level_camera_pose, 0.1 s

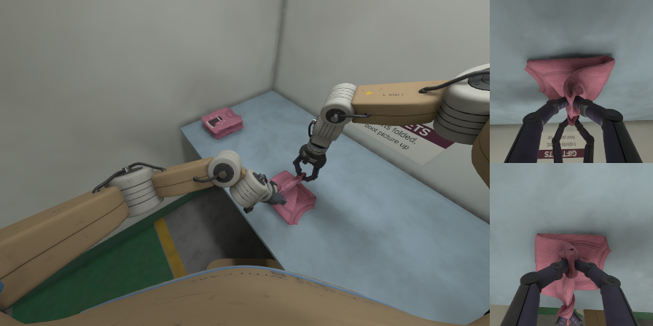R 217 523 344, -4 100 -3, 61 0 -79, 2, tips 0 -9 145, 0 10 145. L 116 524 269, 46 81 36, -61 0 79, 2, tips 0 9 145, 0 -9 146. Base. Head 0 52. Camera 624, 0 79 61, 100 0 0
R554631336496600497561500421002t500500500i500500500 L529631317546581536439500579002t500500500i500500500 B500500500 E500500

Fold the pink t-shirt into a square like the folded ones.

R554631336496600497561500421000t500525486i500466479 L529631317546581536439500579000t500476486i500534478
